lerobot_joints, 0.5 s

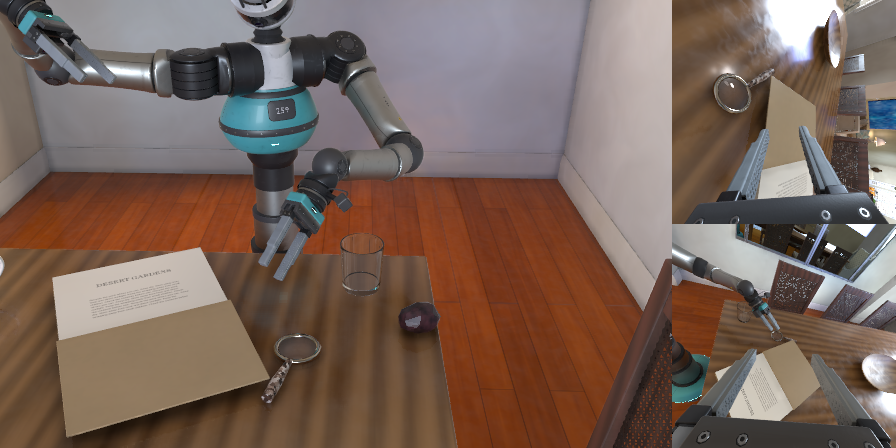R joints 87 116 -43 99 -41 92 -56, 240 -400 1313, 62 51 -60, 76 -59 29, 80. L joints 52 14 -64 96 -138 52 94, 474 -171 995, 44 -69 -57, 17 -56 81, 43. Torso joints 295. Camera 1432 -488 1611, -80 37 -47, 42 91 0
{"right_j1.pos": 86.6, "right_j2.pos": 115.6, "right_j3.pos": -43.4, "right_j4.pos": 99.4, "right_j5.pos": -40.9, "right_j6.pos": 91.6, "right_j7.pos": -55.9, "right_grip.pos": 100, "left_j1.pos": 51.7, "left_j2.pos": 13.5, "left_j3.pos": -63.8, "left_j4.pos": 95.7, "left_j5.pos": -137.9, "left_j6.pos": 51.8, "left_j7.pos": 94.1, "left_grip.pos": 54, "t1.pos": 294.8}

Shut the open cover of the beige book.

{"right_j1.pos": 86.6, "right_j2.pos": 115.6, "right_j3.pos": -43.3, "right_j4.pos": 99.3, "right_j5.pos": -40.8, "right_j6.pos": 91.6, "right_j7.pos": -55.9, "right_grip.pos": 100, "left_j1.pos": 46.5, "left_j2.pos": 3.0, "left_j3.pos": -64.8, "left_j4.pos": 77.4, "left_j5.pos": -144.0, "left_j6.pos": 41.9, "left_j7.pos": 97.5, "left_grip.pos": 54, "t1.pos": 294.4}
